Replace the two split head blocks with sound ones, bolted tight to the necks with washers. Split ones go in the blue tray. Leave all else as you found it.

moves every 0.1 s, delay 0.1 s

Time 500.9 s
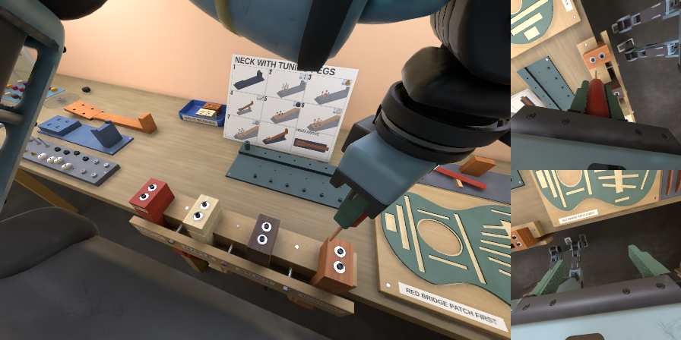C548 R602540242500600501594500465110e625506171 L534557279499600501417500444026e460493304 E520548

L506508486
L502506496499499500500
hold
hold
L500500500
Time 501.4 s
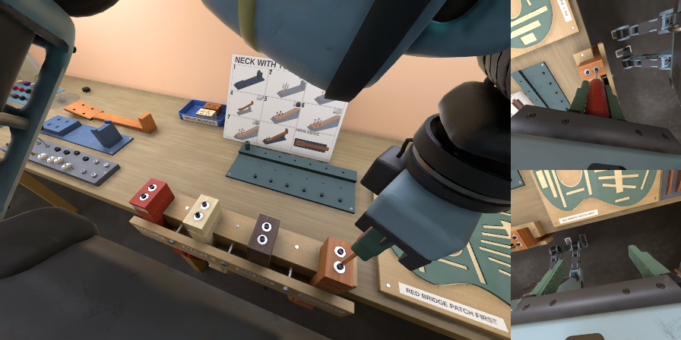C548 R602540242500600501594500465110e625506171 L536559273500600500421500439026e465492301 E520548

L500501500
L499503500
L499506500
L500506500
L500505500
L500504500
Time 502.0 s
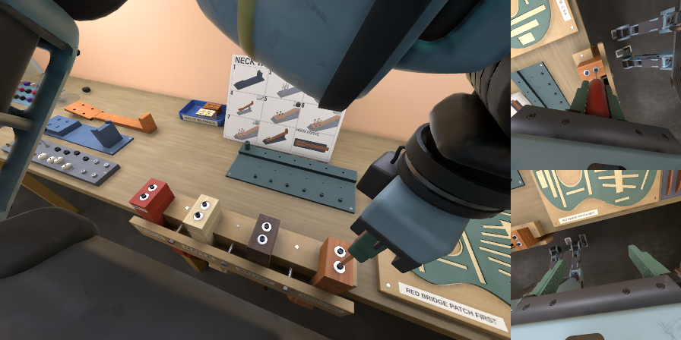C548 R602540242500600501594500465110e625506171 L536561273500600500421500439026e466493301 E520548

L500504500
hold
hold
L500504500500523500500
L500504500500546500500e503515511
L500504501499555500500e503518512
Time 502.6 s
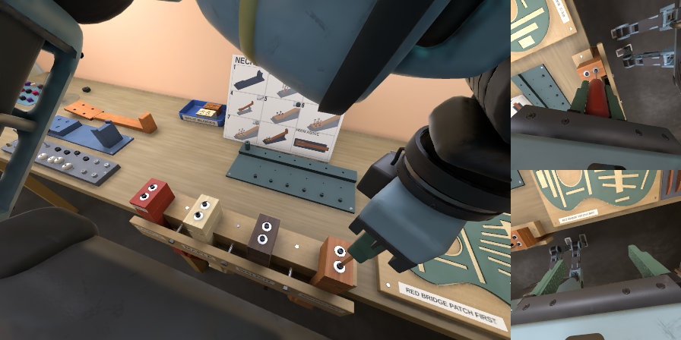C548 R602540242500600501594500465110e625506171 L536562272500600500414500449026e466494303 E520548

L500503501499555500500
L500501501500555500500
L500501500500551500500
L500501501500532500500
L500501501500512500500
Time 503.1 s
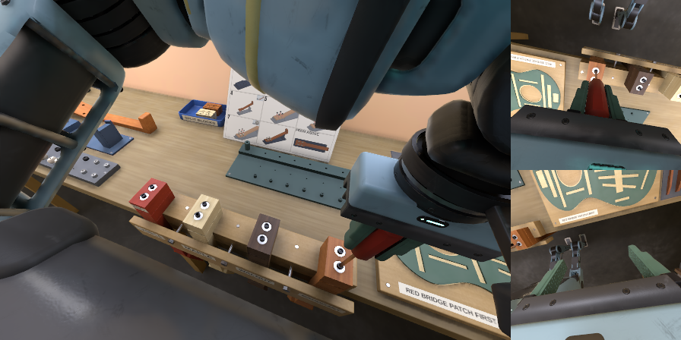C548 R602540242500600501594500465110e625506171 L536562272500600500411500545026e468505309 E520548

hold
hold
L500501500501521501500e502503501
L500501500500543501500
L500501500500551500500
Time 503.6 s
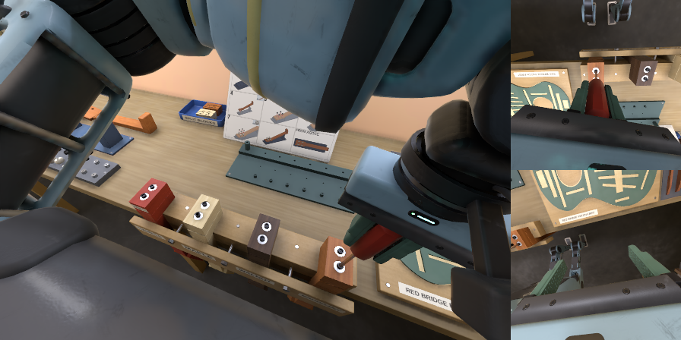C548 R602540242500600501594500465110e625506171 L536562272500600500423500564026e468507310 E520548

L500501500500551500500e504515505
L500501501500552500500
L500501501500552501500e504514504
L500501501500552501500
L500501501500552500500
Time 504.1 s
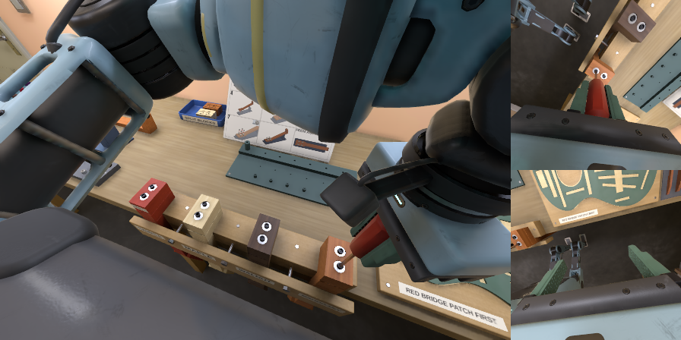C548 R602540242500600501594500465110e625506171 L536562272500600500509500600026e470515313 E520548

L499501501500552500500e502511503
L499501501500552500500
L500501501501551500500e503508501
L500501501501551500500e502500499
L500501501501552500500e500500500
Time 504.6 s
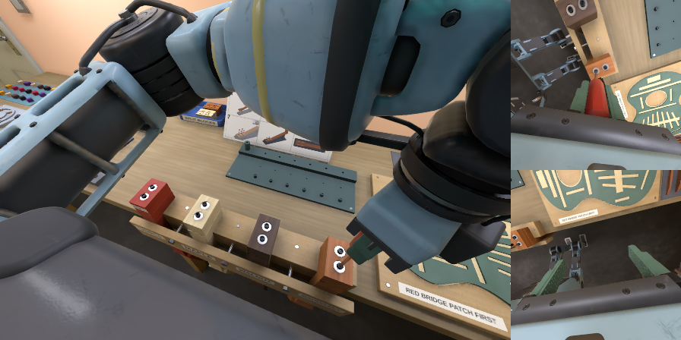C548 R602540242500600501594500465110e625506171 L536562272500600499587500549026e472522314 E520548

L500501501500552500500e500500500
L500501501500552500500e500497499
L500501501501551500500
L500501501501551500500e500503501
L500501501500552500500e500497499
